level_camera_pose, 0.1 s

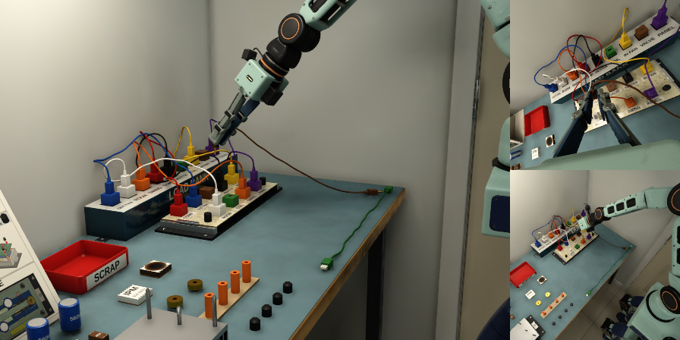R -79 300 1380, -60 78 15, 53 25 81, 13. Base. Camera 479, 0 27 96, 100 1 0
R480575595440578515553525581013 B500500500

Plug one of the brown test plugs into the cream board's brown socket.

R476584602437573525546509589000
